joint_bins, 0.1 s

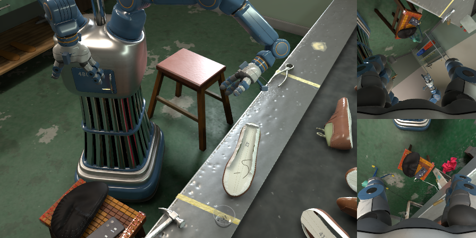R joints -31 45 3 83 -21 65 -46, 474 75 305, 0 0 -100, 0 100 0, 115, tips 0 -72 116, 15 70 117, -15 70 117. L joints 62 52 -21 62 55 96 87, 328 575 177, 53 -68 -50, 81 25 53, 104, tips 0 64 116, 15 -62 117, -15 -62 117. Torso joints 179. Camera 1300 483 909, -73 -8 -67, -11 99 0

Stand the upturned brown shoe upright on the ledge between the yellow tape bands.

128 128 128 128 128 128 128 255 128 128 128 128 128 128 128 128 128 135 137 132 118 142 129 150 231 128 128 128 128 128 128 128 128 128 128
